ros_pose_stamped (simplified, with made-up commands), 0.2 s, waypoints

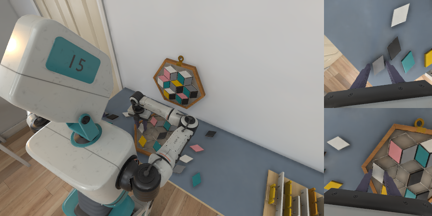R 392 20 39, 0 0 -100, 8 -100 0, 43. L 393 358 17, 0 -1 -100, -58 -81 1, 58. Base. Camera -75 -358 834, 62 31 -72, 45 -89 0
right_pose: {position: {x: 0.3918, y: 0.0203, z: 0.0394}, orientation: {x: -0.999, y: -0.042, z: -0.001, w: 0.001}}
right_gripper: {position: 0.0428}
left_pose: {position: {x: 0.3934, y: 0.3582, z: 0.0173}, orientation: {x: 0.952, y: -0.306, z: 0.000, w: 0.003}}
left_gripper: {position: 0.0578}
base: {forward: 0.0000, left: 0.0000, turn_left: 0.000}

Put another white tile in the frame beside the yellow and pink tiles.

right_pose: {position: {x: 0.3917, y: 0.0204, z: 0.0369}, orientation: {x: -0.999, y: -0.042, z: -0.001, w: 0.001}}
right_gripper: {position: 0.0334}
left_pose: {position: {x: 0.3935, y: 0.3583, z: 0.0147}, orientation: {x: 0.952, y: -0.306, z: 0.001, w: 0.002}}
base: {forward: -0.0001, left: 0.0000, turn_left: 0.000}
